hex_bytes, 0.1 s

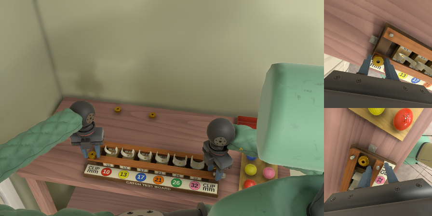R 173 959 716, 0 100 0, 45 0 -89, 37. L -275 958 805, 1 100 0, 100 -1 2, 37. Base. Camera 1022, -1 67 74, 100 1 0

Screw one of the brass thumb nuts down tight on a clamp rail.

8007FB7FD800801576AA57FF7FE8057FB7FC5899A8800800800
